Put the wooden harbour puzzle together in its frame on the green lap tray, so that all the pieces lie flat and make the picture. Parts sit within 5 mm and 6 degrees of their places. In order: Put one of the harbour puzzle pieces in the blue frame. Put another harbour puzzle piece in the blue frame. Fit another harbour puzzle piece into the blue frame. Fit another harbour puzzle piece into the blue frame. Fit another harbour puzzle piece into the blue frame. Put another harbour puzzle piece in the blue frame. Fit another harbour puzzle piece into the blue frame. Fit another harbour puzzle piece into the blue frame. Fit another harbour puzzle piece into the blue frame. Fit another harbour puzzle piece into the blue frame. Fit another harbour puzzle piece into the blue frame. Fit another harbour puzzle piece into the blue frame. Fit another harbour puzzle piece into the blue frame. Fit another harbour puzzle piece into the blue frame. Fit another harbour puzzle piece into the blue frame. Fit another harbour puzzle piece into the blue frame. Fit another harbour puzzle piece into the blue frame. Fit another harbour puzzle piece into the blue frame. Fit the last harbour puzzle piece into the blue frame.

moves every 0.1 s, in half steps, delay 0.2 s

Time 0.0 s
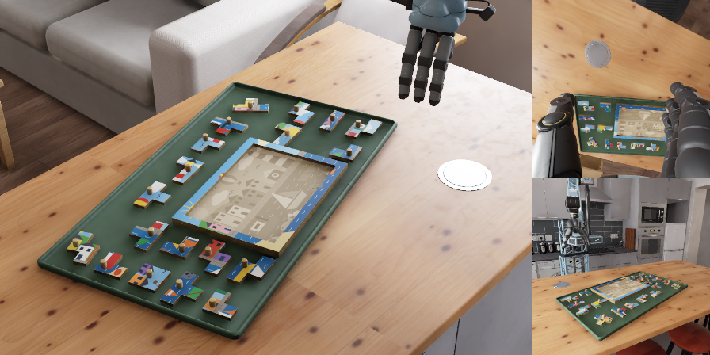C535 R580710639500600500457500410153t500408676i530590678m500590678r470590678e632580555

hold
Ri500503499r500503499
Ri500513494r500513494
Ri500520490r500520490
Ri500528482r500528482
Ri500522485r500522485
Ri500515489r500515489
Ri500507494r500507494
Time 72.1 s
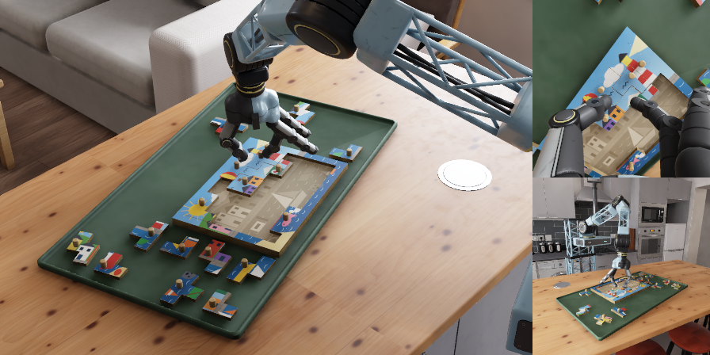C535 R491768661502599517599496515031t500472676i530618663m500526678r470623659e525638555

R552498620507500500500i500508493e525538577
R551500619i500503497e528544576
R551500619507500500500e532542577
R550500616507500500500e538540576
R547500602507500500500e536538567
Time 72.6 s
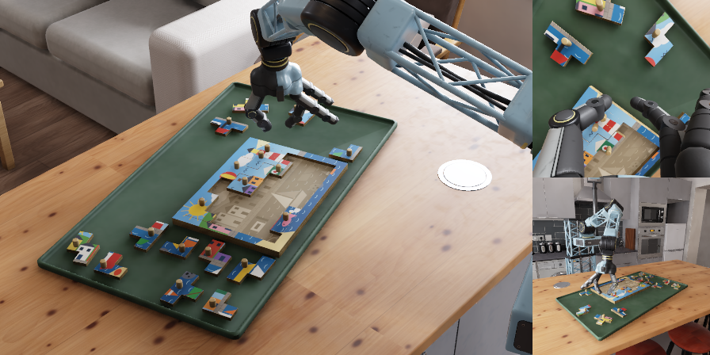C535 R504769692502598521599494515031t500472676i530624657m500526678r470623659e531648575

R538500585506500501500
R526502561
R517504541504500500500
R510508522
R505506510
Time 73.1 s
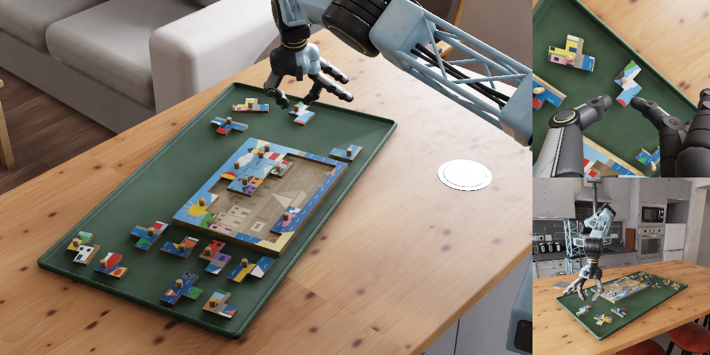C535 R514769714503597525599494515031t500472676i530624657m500526678r470623659e540657593

hold
R500502500
hold
hold
hold
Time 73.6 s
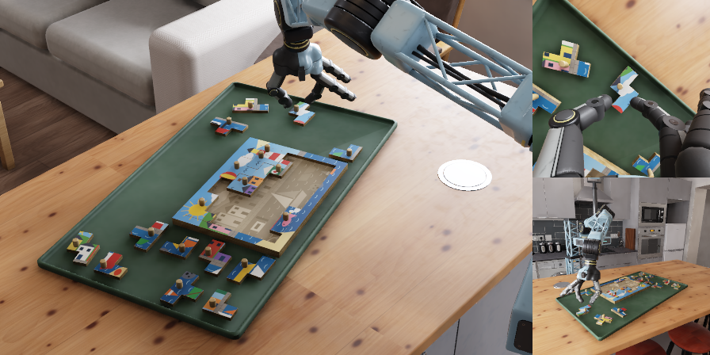C535 R516770717503596527599493514031t500472676i530624657m500526678r470623659e541660595

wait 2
R498506511t500502500m500498500r500502498
R496514521t500505500m500495500
R497524527
R497526524t500505500m500495500
R498522515t500505500m500495500
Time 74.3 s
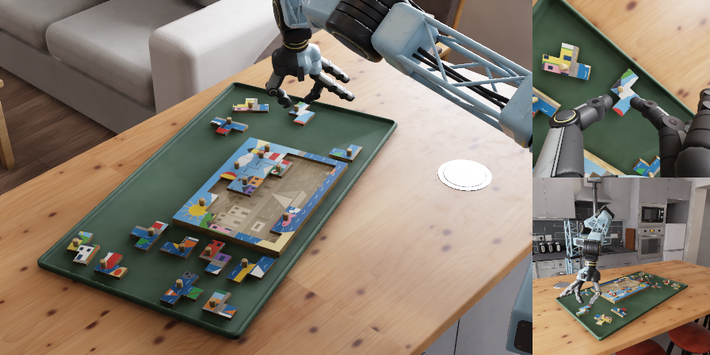C535 R515771719503596527599493514028t500473676i530624657m500524678r470623659e542663597

R496516510t500505500m500495500
R500510504t500505500m500495500
Rt500505500m500495500
Rt500505500m500495500
Rt500501499m500498499
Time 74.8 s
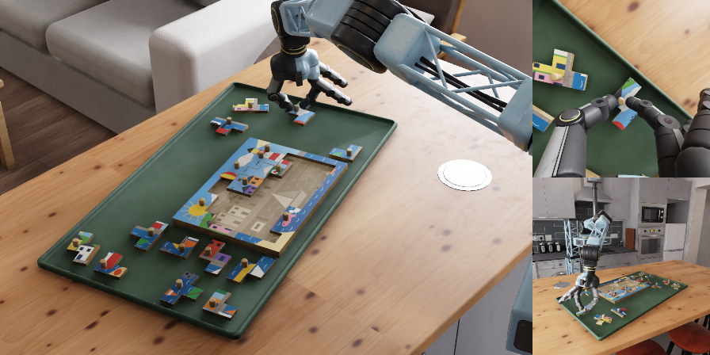C535 R514777723503596527599493514013t500480676i530624657m500517678r470622659e545670601

Rt500501499i500497503m500497499r500500499
Ri500494505r500499501
Rt500503499m500497499r500499501
Ri500497503
Ri500497502
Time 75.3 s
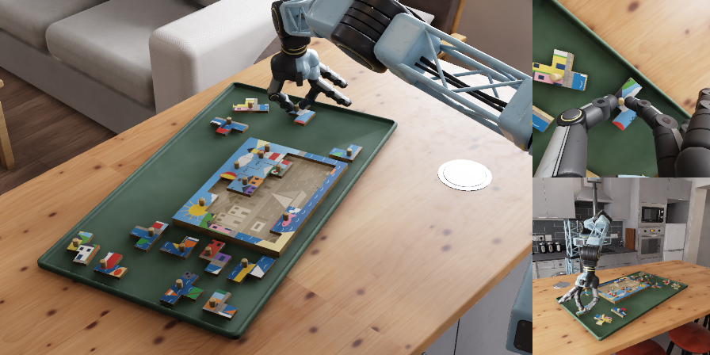C535 R514777723503596527599493514011t500481676i530622659m500515678r470620662e545670601

R500498500
Rr500499501
hold
Ri500499501
hold
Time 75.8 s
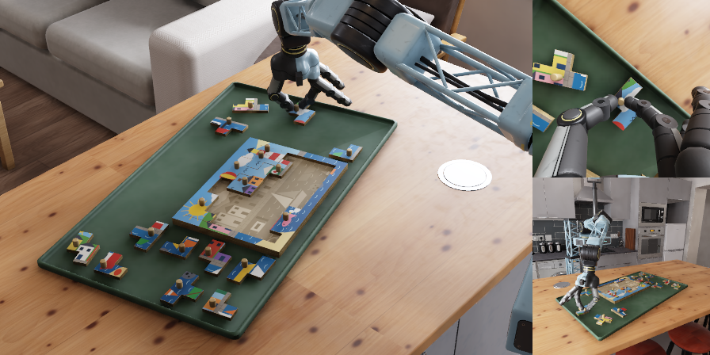C535 R514776723503596527599493514010t500482676i530616664m500515678r470620661e545670601

hold
R500484500
R501470498
R499458494500496500500
R495460485500486500500
R488468471500470500500
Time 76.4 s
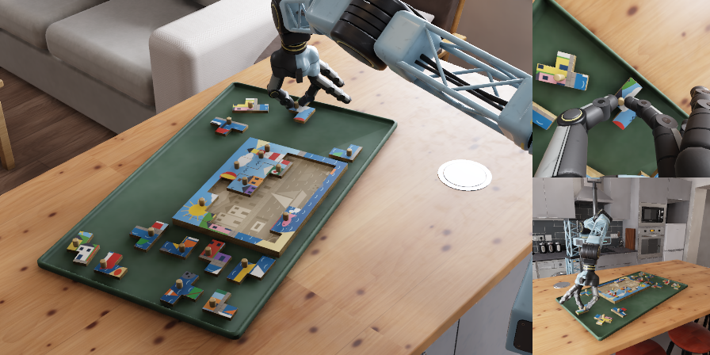C535 R514773723503596527599493514010t500482676i530615664m500515678r470620662e545667600

R483482456500454500500
R477490443500442500500
R474496436498434499500e512430481
R473498434498430499500e521434489
R473500431500426500500e529438499
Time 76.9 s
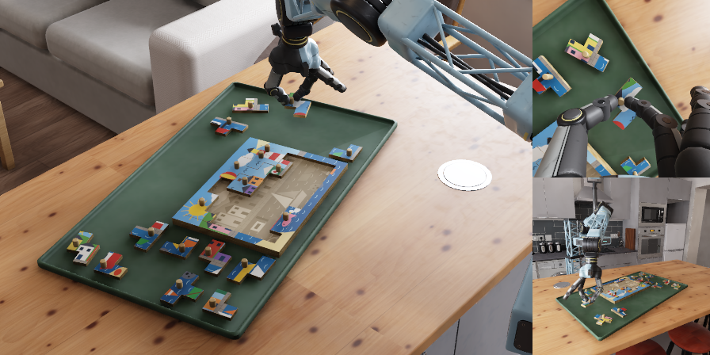C535 R511767714494596527589493545009t500482676i530615664m500515678r470620662e544652595

R473498431499424502500e536442506
R472498428497422501500e542450512
R468498426497420501500e542460517
R466500422497416501500
R464498421499412502500
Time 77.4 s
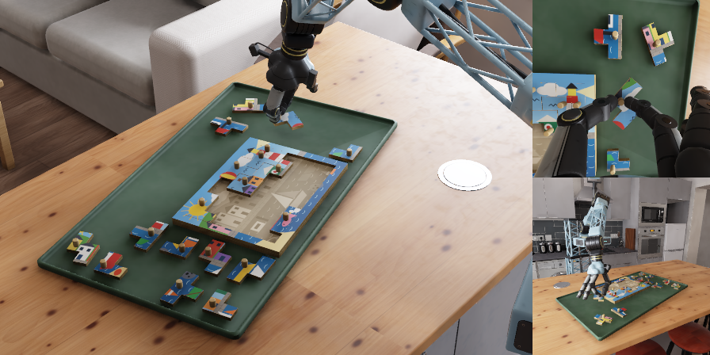C535 R503767696479596517541493591009t500482676i530615665m500515678r470620662e552636594

R466500419499410502500
R466498419497410501500
R464500418498410499500
R463500420498410499500
R463500420498410499500
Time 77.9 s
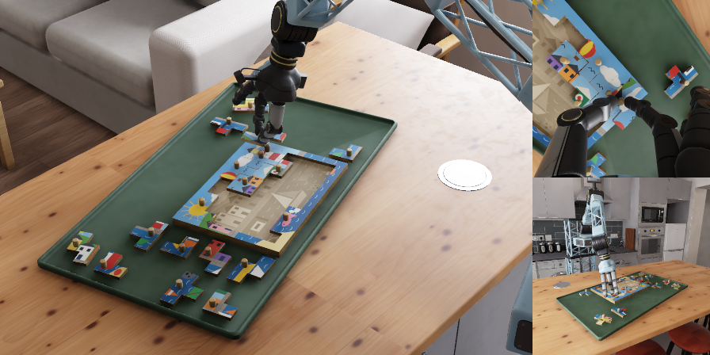C535 R493767674473596497464493593009t500482676i530615665m500515678r470620662e560630598

R463500420497412501500
R462500417497412501500
R463500420498414499500
R466500429500422500500
R472502440500436500500
